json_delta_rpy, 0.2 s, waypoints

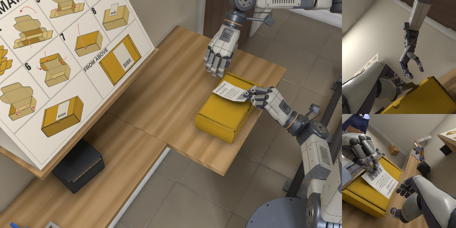R 489 -123 928, 0 7 -100, -1 100 7, 40, tips 15 19 124, 21 74 125, 4 75 125, -12 75 122, -27 77 109. L 373 -75 913, 93 -1 -37, -37 7 -93, 0, tips 15 -40 124, 23 -49 125, 6 -52 125, -10 -43 56, -22 -42 51. Base. Camera 176 699 1809, 32 -52 -79, -85 -53 0

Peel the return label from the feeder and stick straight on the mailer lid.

{"right": {"position": {"x": 0.2, "y": -1.1, "z": 0.2}, "thumb": {"thumb_x": 0.2, "thumb_y": 0.6, "thumb_z": 0.8}, "index": {"index_x": -0.3, "index_y": 0.4, "index_z": 0.0}, "middle": {"middle_x": 0.0, "middle_y": 0.1, "middle_z": 0.0}, "ring": {"ring_x": 0.0, "ring_y": 0.1, "ring_z": 0.0}, "little": {"little_x": -0.1, "little_y": 0.2, "little_z": 0.0}}, "left": {"position": {"x": -0.3, "y": -0.2, "z": -0.2}, "rotation": {"roll": -9.2, "pitch": 0.3, "yaw": 5.1}, "thumb": {"thumb_x": 2.9, "thumb_y": -14.5, "thumb_z": -5.7}, "index": {"index_x": -0.2, "index_y": 2.6, "index_z": -1.2}, "middle": {"middle_x": -0.3, "middle_y": 5.6, "middle_z": -2.6}, "ring": {"ring_x": -0.1, "ring_y": -0.3, "ring_z": -0.1}, "little": {"little_x": 0.5, "little_y": 0.4, "little_z": 0.3}}, "base": {"forward": 0.0, "left": 0.4, "turn_left": 0.0}}
